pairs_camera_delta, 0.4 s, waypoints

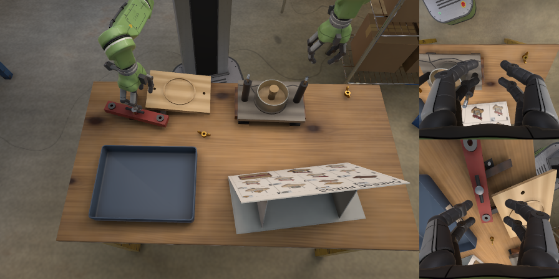R -237 -146 994, 2 43 90, 40 -83 38, 57, tips 19 -37 146, 18 36 147, -18 36 147, -18 -36 147. L 379 -281 985, 1 42 91, 100 4 -4, 38, tips 18 27 147, 18 -27 147, -18 -27 147, -18 27 147. Base. Camera 1790, -2 -42 -91

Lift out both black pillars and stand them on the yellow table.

R: position x=+160 y=-29 z=-35 rotation rx=+0.9 ry=+9.1 rz=+19.8 grip=+1 thumb thumb_x=+0 thumb_y=+0 thumb_z=+0 middle middle_x=+0 middle_y=+0 middle_z=+0 ring ring_x=+0 ring_y=+0 ring_z=+0 | L: position x=-33 y=+37 z=-36 rotation rx=-0.3 ry=+4.9 rz=+10.5 grip=+1 thumb thumb_x=+0 thumb_y=+0 thumb_z=+0 index index_x=+0 index_y=+0 index_z=+0 middle middle_x=+0 middle_y=+0 middle_z=+0 ring ring_x=+0 ring_y=+0 ring_z=+0 | base forward=+0 left=+0 turn_left=+0.0
